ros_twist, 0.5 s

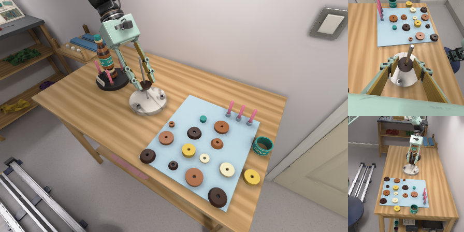R 772 127 127, -15 -53 -83, -96 27 1, 56. Camera 365 -294 567, 53 36 -76, 53 -85 -3

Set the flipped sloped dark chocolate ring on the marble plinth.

twist: {linear: {x: -0.001, y: 0.001, z: -0.120}, angular: {x: 0.00, y: 0.00, z: 0.00}}
gripper: {position: 0.050}
